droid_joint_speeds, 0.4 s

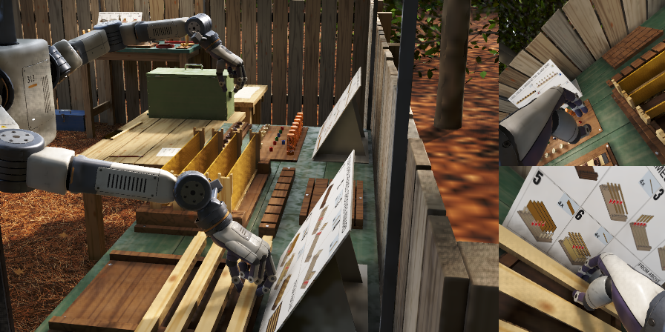R joints 74 53 -84 62 -109 44 -158, 702 -452 27, 0 -1 -100, 99 -11 0, 22, tips 15 29 124, 24 66 125, 7 66 125, -10 40 63, -21 39 57. L joints 126 75 -117 93 92 -61 12, 574 454 244, 0 1 -100, -99 10 0, 21, tips 15 -29 125, 24 -65 125, 7 -65 125, -10 -40 65, -21 -39 60. Torso joints 677. Base. Camera 779 -1493 603, -7 95 -30, 100 7 0

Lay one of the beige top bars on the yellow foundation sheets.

[0.06, 0.02, 0.01, 0.06, -0.01, 0.07, 0.02, 0.92, 0.000, 0.000, 0.000, 0.000, 0.000, 0.000, 0.000, 0.000, 0.000, 0.000, 0.000, -0.007, -0.001, 0.002, -0.005, 0.00, 0.00, 0.00, 0.00, 0.00, 0.00, 0.00, 0.78, 0.000, 0.000, 0.000, 0.000, 0.000, 0.000, 0.000, 0.000, 0.000, 0.000, 0.000, 0.000, 0.000, 0.000, 0.000, 0.000, 0.000, 0.000, 0.000]
